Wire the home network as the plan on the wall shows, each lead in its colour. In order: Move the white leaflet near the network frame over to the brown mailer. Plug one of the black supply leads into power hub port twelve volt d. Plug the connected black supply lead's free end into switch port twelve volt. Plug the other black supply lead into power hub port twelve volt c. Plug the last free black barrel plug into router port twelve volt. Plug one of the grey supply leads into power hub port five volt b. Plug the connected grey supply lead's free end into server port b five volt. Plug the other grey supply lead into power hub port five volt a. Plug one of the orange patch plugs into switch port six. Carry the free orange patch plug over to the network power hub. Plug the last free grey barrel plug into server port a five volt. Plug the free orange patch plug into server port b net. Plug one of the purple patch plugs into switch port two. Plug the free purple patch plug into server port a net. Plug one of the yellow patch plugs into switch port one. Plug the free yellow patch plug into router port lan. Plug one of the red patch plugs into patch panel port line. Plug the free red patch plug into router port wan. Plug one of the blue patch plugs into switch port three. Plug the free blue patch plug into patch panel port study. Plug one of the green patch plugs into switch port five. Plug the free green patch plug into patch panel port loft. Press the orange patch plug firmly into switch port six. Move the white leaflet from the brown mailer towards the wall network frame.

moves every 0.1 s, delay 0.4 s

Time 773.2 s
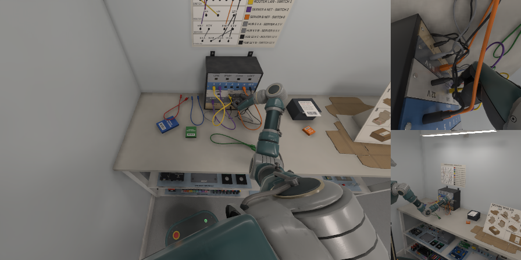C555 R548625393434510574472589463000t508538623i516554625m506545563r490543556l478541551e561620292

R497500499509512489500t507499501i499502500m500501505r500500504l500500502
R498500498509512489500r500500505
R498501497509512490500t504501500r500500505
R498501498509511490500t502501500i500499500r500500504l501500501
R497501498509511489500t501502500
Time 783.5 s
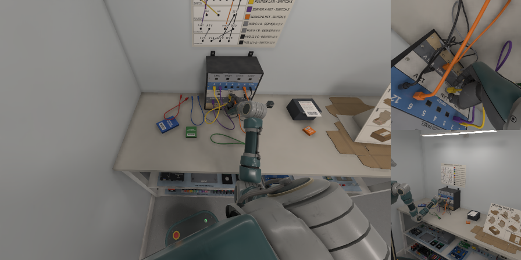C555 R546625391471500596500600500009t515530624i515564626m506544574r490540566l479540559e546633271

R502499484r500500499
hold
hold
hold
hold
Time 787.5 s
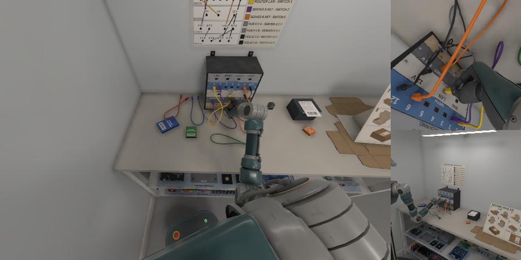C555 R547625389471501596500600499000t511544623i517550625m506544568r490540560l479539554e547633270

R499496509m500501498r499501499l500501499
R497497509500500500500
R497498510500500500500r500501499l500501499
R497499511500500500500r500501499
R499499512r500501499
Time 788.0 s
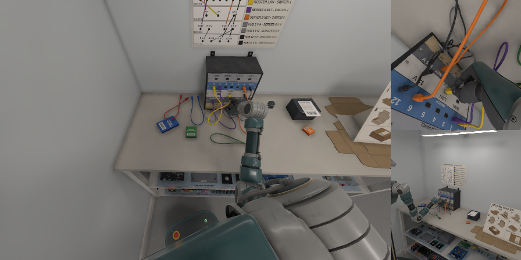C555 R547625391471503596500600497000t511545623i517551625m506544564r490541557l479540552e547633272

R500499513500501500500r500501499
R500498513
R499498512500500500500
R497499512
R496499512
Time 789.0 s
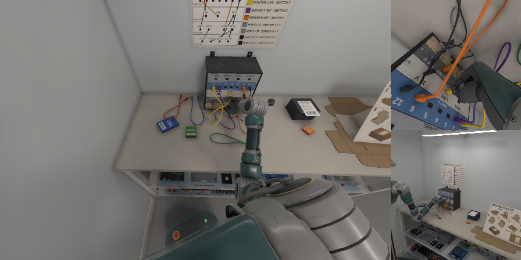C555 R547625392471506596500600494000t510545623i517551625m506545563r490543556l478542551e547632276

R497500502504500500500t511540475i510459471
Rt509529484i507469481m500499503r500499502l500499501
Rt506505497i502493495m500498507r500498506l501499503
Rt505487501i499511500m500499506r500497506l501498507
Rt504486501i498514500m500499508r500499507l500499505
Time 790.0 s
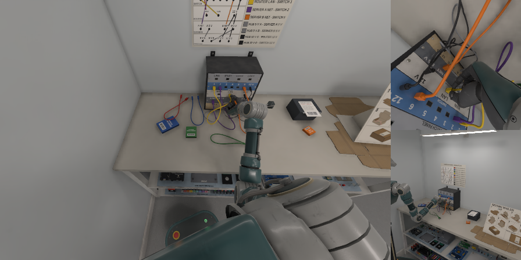C555 R547625391472500596500600500004t515533624i516560624m506543572r490540564l478540557e546633271

R503500483t500501500i500498500
R503499477r500500499e506504481
R503499477
R502499484r500500498
hold
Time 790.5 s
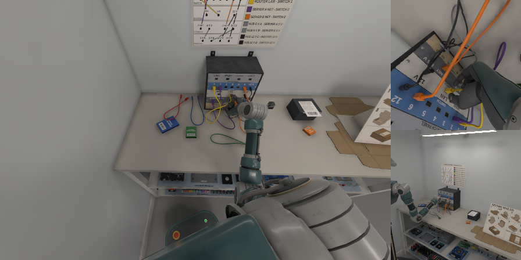C555 R547625389472500596500600500010t515530624i515565626m506544574r490540568l479539560e546633270

hold
hold
hold
hold
hold
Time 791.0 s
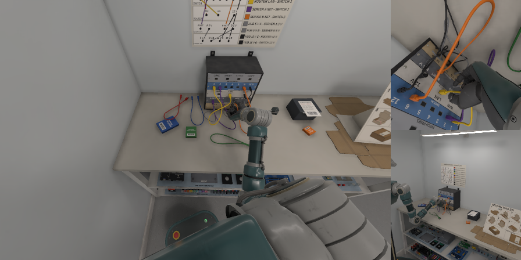C555 R549625382472500596500600500009t515530624i515564625m506544574r490540567l479540560e547634263

R504498494t500499500i500501500
R508496489
R511489484
R510481481t500499500
R506470480
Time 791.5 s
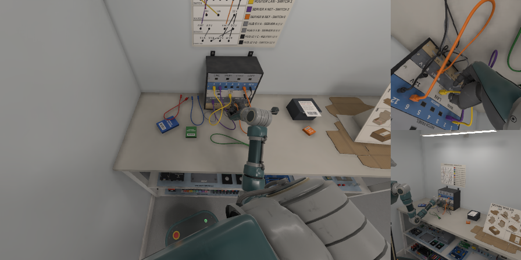C555 R549625382472500596500600500009t515530624i515564625m506544574r490540566l479540560e547634263

R502461481e512497504
R499455479e513496509
R498455476500499501500e505497512
R496456470502496504500e500498511
R494458465503492508500e501498507
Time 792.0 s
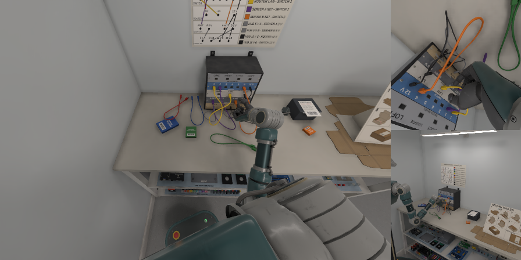C555 R553616374472500596500600500011t515529624i515565625m506544574r490540566l479540560e550634260

R492460460503490511500e504498503
R491461459504489511500e504498504
R491467464503491509500e503498505
R493475472503493507500e503498506
R495486485502496504500
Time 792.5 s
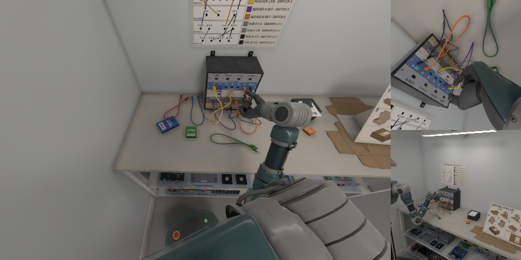C555 R551594359465496594493600501011t515529624i515565625m506544574r490540566l479540560e553633264

R498495494501498502500
hold
hold
B500500501
B502503509
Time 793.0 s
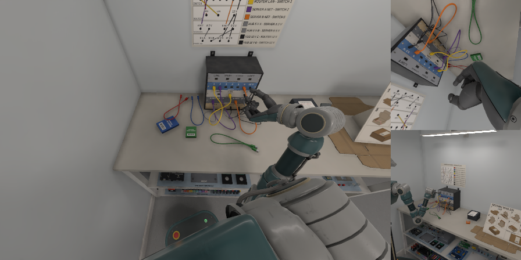C555 R548581346456488589481598504011t515529624i515565625m506544574r490540566l479540560e555632266

B505509524
B508516542
B510522557
B512525567
B513527572
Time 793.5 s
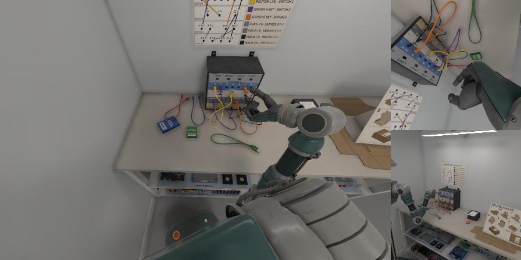C555 R548581346455487588480598504011t515529624i515565625m506544574r490540566l479540560e555632266

B513526571
B512524564
B509520553
B507514538
B503507520
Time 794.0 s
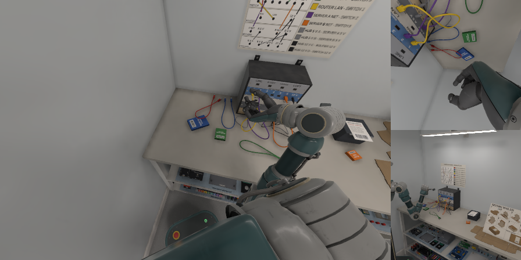C555 R547581345455488588480598504011t515529624i515565625m506544574r490540566l479540560e557632265

hold
hold
hold
hold
hold
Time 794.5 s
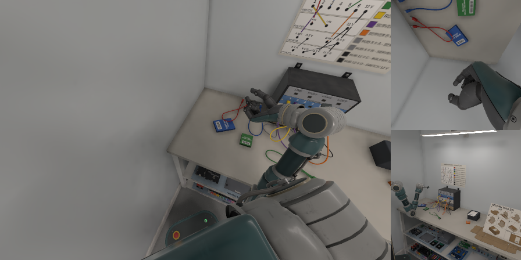C555 R548581345455488589480598504011t515529624i515565625m506544574r490540566l479540560e556632266

hold
hold
hold
R504505510499499495500
R509512523499498490500
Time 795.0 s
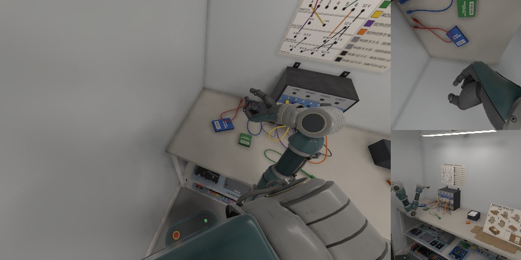C555 R548581345455488589480598504011t515529624i515565625m506544574r490540566l479540560e555632266

R514518534498496486500
R516521539497496483500
R517522542497496482500
R516523543497496481500
R515524542497495481500
R514524539497496481500
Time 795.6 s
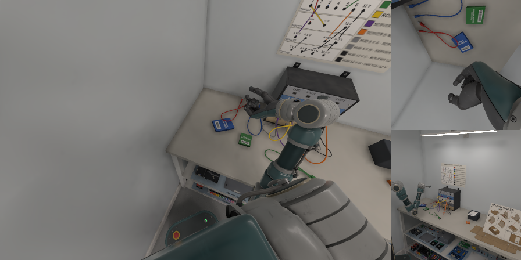C555 R551586354451494587492600502011t515529624i515565625m506544574r490540566l479540560e560630269

R512522533497498482500
R509518526496499482500
R506515520494501482500
R504512517493502482500
R503512515493503482500
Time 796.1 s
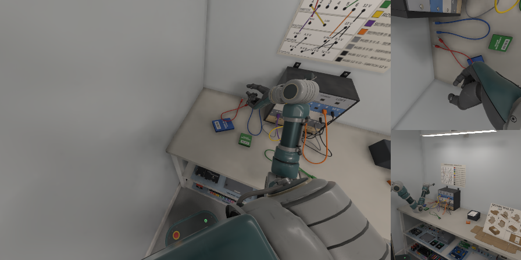C555 R559599375446516583524597497011t515529624i515565625m506544574r490540566l479540560e572623276

R503512514494503482500
R502513514494503482500
R502513514493503483500e504485518
R502513514493503483500
R502514514493502482500
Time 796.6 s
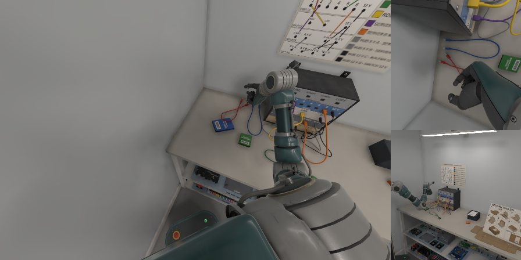C555 R563609387456540580553584487011t515529624i515565625m506544574r490540566l479540560e578615285

R501514514494502482500
R501514514494502482500
R501515513494503483500
R501516513493503483500
R501516514493502482500
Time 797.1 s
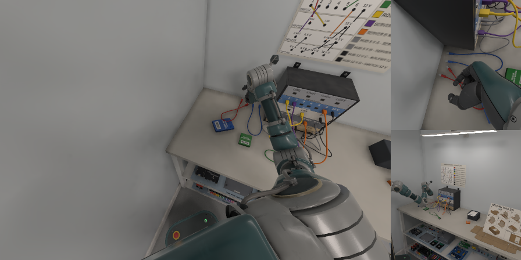C555 R565617394475561575575561475011t515529624i515565625m506544574r490540566l479540560e579609294

R500515514493502482500
R500514512494502482500
R500512511494503483500
R500514509495502485500
R500516509496502488500
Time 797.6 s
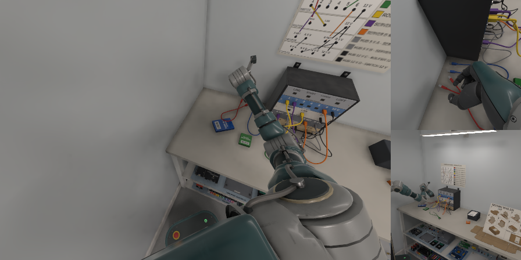C555 R567626402500573568589531467011t515529624i515565625m506544574r490540566l479540560e573605303

R501522506498501493500
R500525503
R500523500
R499517499
R500508498
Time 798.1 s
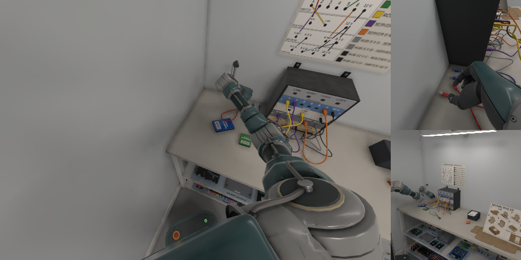C555 R569634408523577560592502461011t515529624i515565625m506544574r490540566l479540560e562602311

hold
hold
hold
hold
hold
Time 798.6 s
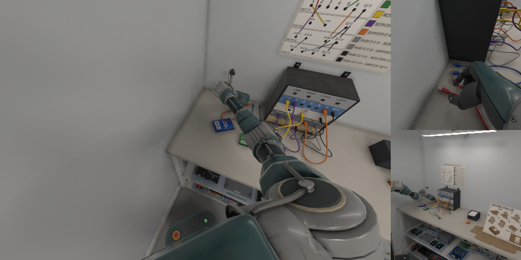C555 R569644409525577559592500461011t515529624i515565625m506544574r490540566l479540560e558604311

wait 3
R503503504500502499500
R507508509501505499500
R508512514502508499500
R508513514503508499500
R505512509502505499500
R503510502
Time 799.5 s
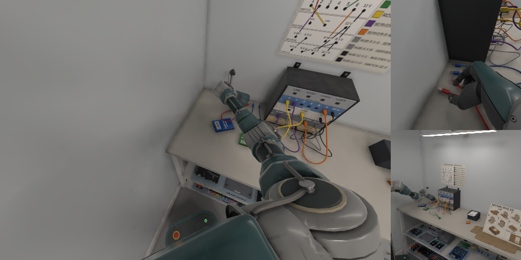C555 R570645411526576559591500459011t515529624i515565625m506544574r490540566l479540560e557603312

R501508498
R500507498
R499506497
R499504497l500499500
hold
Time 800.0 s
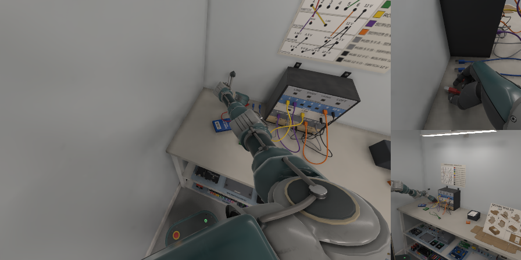C555 R574652416533574558587500451011t515529624i515565625m506544574r490540566l479540560e545595320

hold
hold
Ri499500500
R500502497t498501501i499498500
Rt499503500i500496500
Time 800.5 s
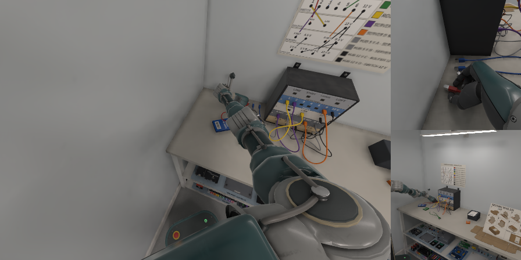C555 R574654417533574559587500451010t516529624i516565625m506544574r490540566l479539560e542594322

Rt499504500i500495500
Rt499505500i501494500
Rt499505500i501494500
Rt499505500i501493500
Rt498505500i500493500
Rt498502499i500496499
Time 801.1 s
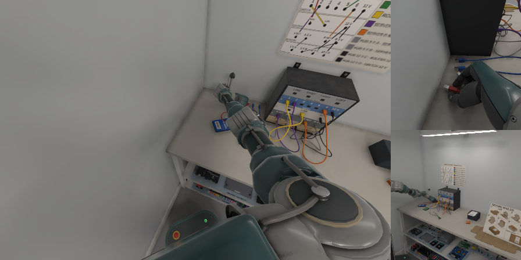C555 R574653416533574559587500451007t516532624i515562626m506544574r490540566l479539560e542594322

Rt500512496i502486495m500500499r500500499l500501499
Rt500523492i504476490m500500497r500500497l501500497
R500501497t501530488i505471486l501500497
R500497497i505472486m500500497r500500497l501501497
R501490497m500500497r500500497
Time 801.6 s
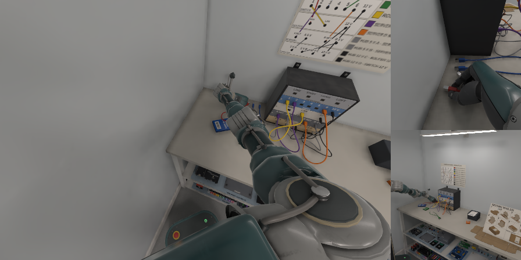C555 R574653417533574559587500451000t517535625i516556627m506544574r490540566l479539559e542594322

R501480497m500500497r500500497l500500498
R500474496501500501500t501522492i504478491m500500497r500500497l500500498
R500476495503499503500t500515495i502485494m500500497r500501497l500500498
R501481494505498505500m500500497r500501497l500501498e526508490
R501486495505498505500m500500497l500501498
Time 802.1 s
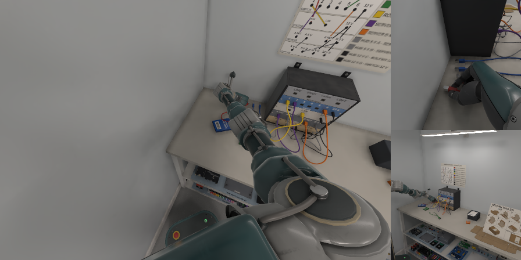C555 R574651416533574558587500451000t516536625i516555626m506544569r490540562l479540555e543595321

R501489496504499504500m500500497r500501498
R500493498503499502500
hold
Rm500501499r500501499l500501499
hold
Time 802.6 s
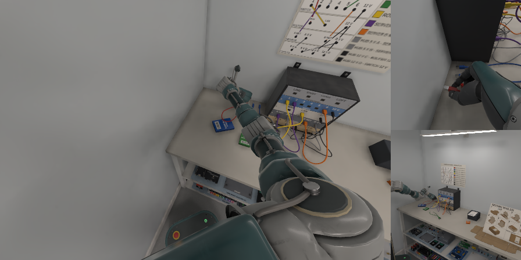C555 R574642415526573563588508454000t516536625i516556626m506544565r490541558l478541552e555599316

R499496498501500501500t501517494i503482493r500502499
R501485495505498506500t501518494i503481493
R502472491510496511500t501519494
R504464489512494514500t501520493i504479492
R503463489513494514500t502523491i505475489
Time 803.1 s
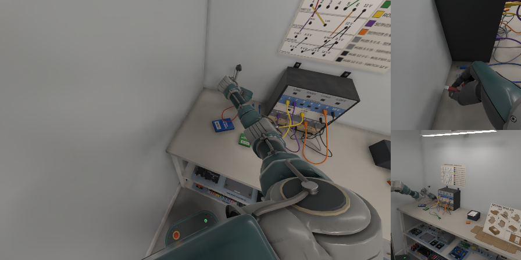C555 R574641414525572565588510454000t516536625i516556626m506545563r490542556l478542551e557600314

R502463491513494514500t502526489i505471487e531501481
R502464491513495514500t501519493i504479491e528499482
R502464491513494514500i504478491e525499482
R501465490513494514500t501518494i503480492e520502481
R501465489513494514500e510509482
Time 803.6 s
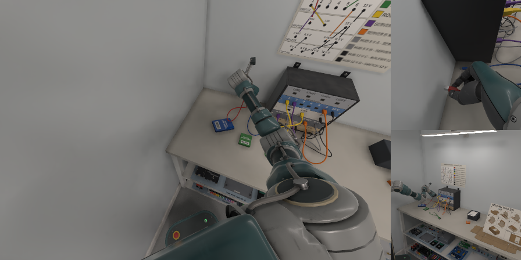C555 R574626411506562578587535465000t516537625i516556627m506545563r490543556l478542551e570603306

R502465490513495514500e504512483
R502466490513495514500t502520492i503478491
R501466490513494514500t502518493i502480492
R501466489513494514500
R500464489512494514500
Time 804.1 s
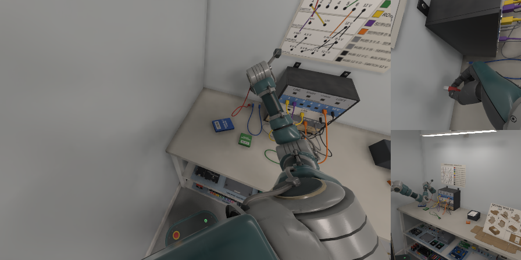C555 R574607407484542590577562485000t515537625i517556627m506545563r490543556l478542551e581604297

R499457487507493515500e507495498
R499449485502492516500e509486508
R499443483499491517500t504520493i504478491e509480515
R498444482498491518500t504523491i505475489e506479518
R498444482498490518500t504527489i505472487
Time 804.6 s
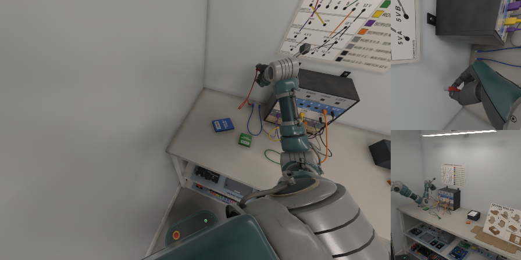C555 R574589403468516593559580507000t515537625i516556627m506545563r490543556l478542551e583608290

R498445481498490517500t504530487i506469485e506474519
R497445481498490517500t505532485i507466483e510471516
R497448481498491517500t505529487i506469485e508472514
R498460482498491517500t505532485i506466482e503480512
R498477484497492516500t506535483i508464480
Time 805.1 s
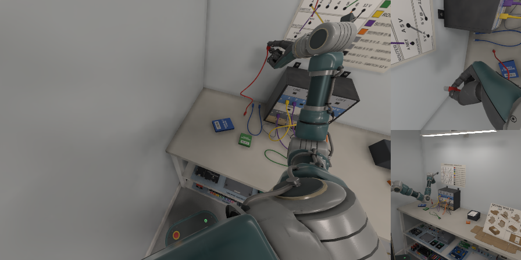C555 R573560394450505587530594512000t515537625i516556627m506545563r490543556l478542551e587599297

R499507488495495510500t506532485i507466482
R499531492495498504500t505525490i505473488
R500545496495500500500t503518494i503481493m500500499
R500547497495500500500
R501547497495500500500
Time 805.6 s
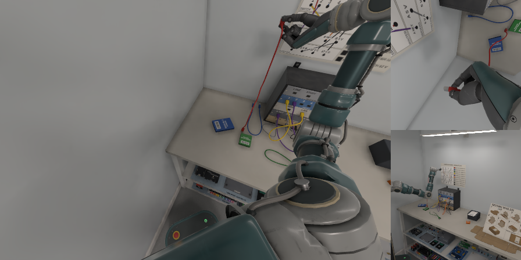C555 R572541386439492578500600510000t515537625i516555626m506545563r490543556l478542551e589588304

R501547496495500500500m500500501
R504545493494501499500
R509542487494501500500
R517533476497502500500e501519472
R525524466500504500500e508517464
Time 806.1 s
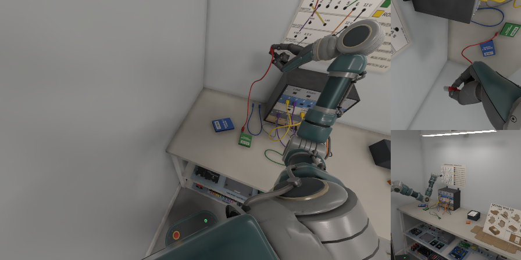C555 R572564384438498578499600501000t515537625i516556627m507545562r490543556l478542551e585600297

R530512460501505499500e517510457
R531505458501504499500e521504456
R531501457501504499500e520501456
R532503458501504499500e517500456
R532505461501505500500t504518493e511501460
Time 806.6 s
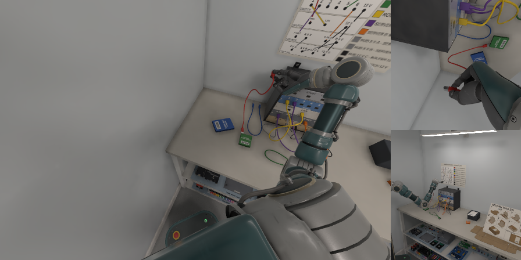C555 R581582374441503581499600496000t515537625i516556627m507545563r490543556l478542551e584611284

R532510466501504500500e509500461
R532518476500503500500t504520492i504478491e506500469
R532524487499502500500t503518494i504480492
R529528496t502518494
R525530501498501501500i500480492
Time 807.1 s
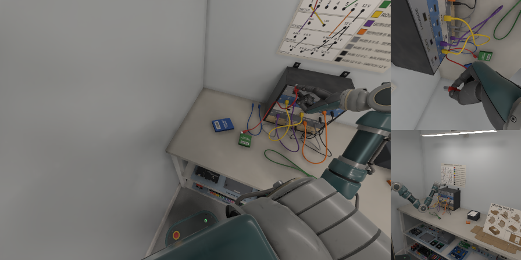C555 R598584354448501586499600498000t516537625i516556627m507545563r490543556l478542551e592613262

R521530504t505518494i494480491
R516530505497500500500t505515495i491486494
R510530506497498501500
R505529506497498501500t510517494i502481492
R502528507497498501500
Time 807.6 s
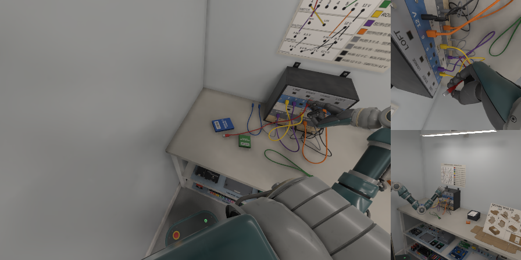C555 R613598349450502587498600496000t511541623i528551626m507545563r490543556l478542551e593614253

R499527507496498501500
R497524508496498501500
R494522508497498500500t508519494
R490518509498498500500
R488515509498498501500
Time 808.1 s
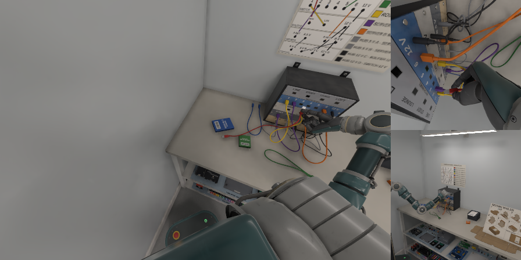C555 R617613353448506585496600491000t507537624i516554626m507545563r490543556l478542551e593614254

R489512507t510518494i503482493
R492510505
R495506503499500500500t510522493i502480491
Rt510525491i500478489
Rt511528489i502475487
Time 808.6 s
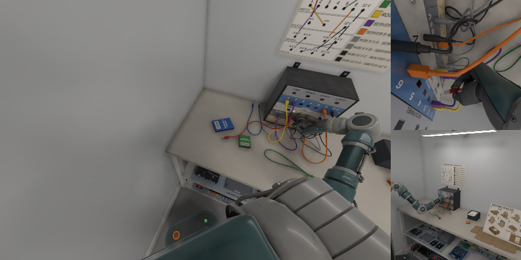C555 R614623357444509583495599487000t506537624i517553626m507545563r490543556l478542551e592615257

Rt513532487i505472485
Rt514535485i506470483
Rt515536484i506470482
hold
Rt515520490i502492494
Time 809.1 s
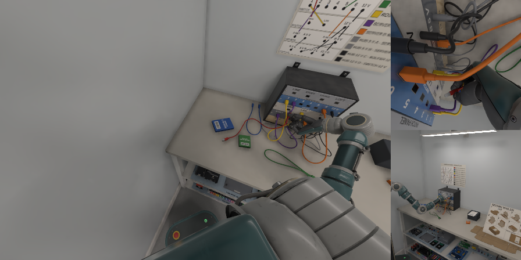C555 R613625358444509582495599486000t504537624i517550625m507545563r490543556l478542551e591615258

Rt511516493i500498500
Ri500498499
Ri501494496
Rt510516491i502491493
Ri502493494
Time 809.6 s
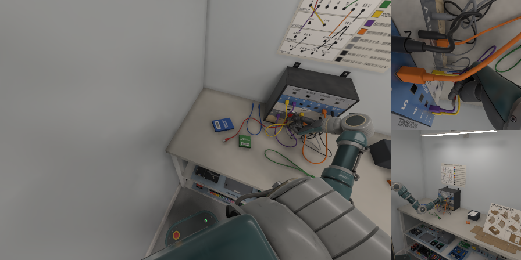C555 R612625358444510582495599485000t508558616i522525612m507547562r490543556l478542551e591615258

Rt509516491
Ri501495496
Ri501497498m500498500
Rt508509495i499503502m500499500r500499501l500499501
Rt503491503i496521510m500497505r500497503l501498504
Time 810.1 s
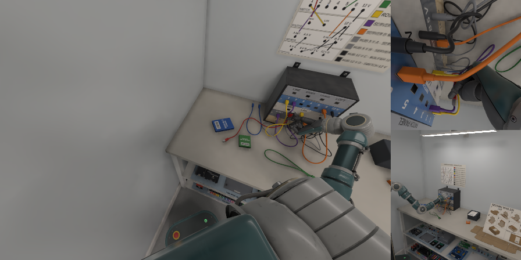C555 R612625358444509583495599485000t508558617i522525612m506548563r490543556l478542551e591615258

Rt500473506i494535512m500495507r500498508l500499505
Rt506468507i494539512m500497507r500499505l501499505
Rt508467505i495540507m500500506
Rt507481503i496531503m500500502r500500502l500500502
Rt501495501i497522501m500500502l500500502
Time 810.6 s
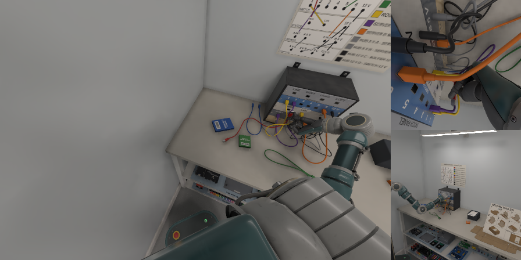C555 R612625358444509583495599485000t509555618i521530614m506546565r490541558l478540553e591615258

Rt499503500m500500502r500500502
Ri499505500m500499502r500500502
Ri500500499l500499501
Ri500497500
Ri500496500
